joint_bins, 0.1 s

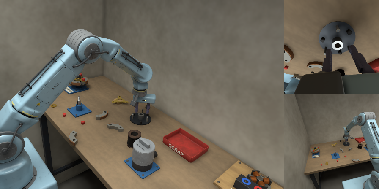R joints 6 41 7 86 -23 63 -60, 636 -15 54, 0 0 -100, 71 -70 0, 42. Torso joints 431. Camera -22 -714 633, 62 64 -46, 75 -66 9

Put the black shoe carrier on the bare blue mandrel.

128 129 128 129 129 125 129 149 128
